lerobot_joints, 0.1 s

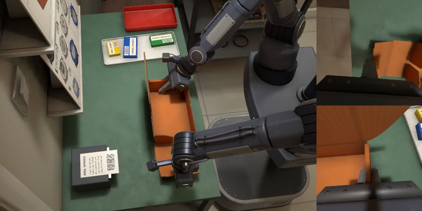R joints -46 44 -35 119 65 -6 -47, 498 -97 22, 55 0 -84, 0 -100 0, 9. L joints 0 33 -3 95 -24 53 11, 491 253 52, 0 1 -100, -1 -100 -1, 0. Torso joints 424. Base. Camera 620 554 1035, -8 -49 -87, -99 12 3
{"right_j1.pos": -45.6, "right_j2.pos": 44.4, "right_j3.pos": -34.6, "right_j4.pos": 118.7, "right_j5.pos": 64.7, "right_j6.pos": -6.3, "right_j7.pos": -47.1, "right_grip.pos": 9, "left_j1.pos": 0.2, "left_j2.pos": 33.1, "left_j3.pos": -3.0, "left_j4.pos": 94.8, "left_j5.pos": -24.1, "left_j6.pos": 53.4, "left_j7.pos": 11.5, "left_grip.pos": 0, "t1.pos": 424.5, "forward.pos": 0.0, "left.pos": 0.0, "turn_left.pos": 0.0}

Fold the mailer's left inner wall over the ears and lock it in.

{"right_j1.pos": -39.4, "right_j2.pos": 43.7, "right_j3.pos": -26.9, "right_j4.pos": 119.2, "right_j5.pos": 59.6, "right_j6.pos": -12.7, "right_j7.pos": -44.4, "right_grip.pos": 6, "left_j1.pos": 1.0, "left_j2.pos": 32.8, "left_j3.pos": -2.7, "left_j4.pos": 94.5, "left_j5.pos": -23.5, "left_j6.pos": 53.5, "left_j7.pos": 10.3, "left_grip.pos": 0, "t1.pos": 423.3, "forward.pos": 0.0, "left.pos": -0.1, "turn_left.pos": 0.0}
